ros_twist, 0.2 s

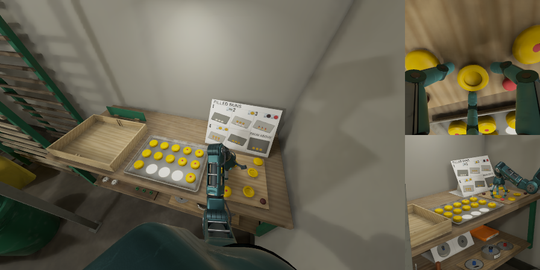R 442 269 827, 0 0 -100, -97 23 0, 72, tips 0 -45 152, 38 22 152, -38 22 152. Base. Head 47 45. Camera 85 60 1518, 48 52 -71, 74 -68 0

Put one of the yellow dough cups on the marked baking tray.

twist: {linear: {x: 0.000, y: -0.001, z: -0.006}, angular: {x: 0.00, y: 0.00, z: 0.00}}
gripper: {position: 0.072}
thumb: {thumb_x: 0.000, thumb_y: 0.000, thumb_z: 0.000}
index: {index_x: 0.000, index_y: 0.000, index_z: 0.000}
middle: {middle_x: 0.000, middle_y: 0.000, middle_z: 0.000}
cmd_vel: {linear: {x: 0.000, y: 0.000}, angular: {z: 0.00}}
head: {pan: 0.00, tilt: 0.00}
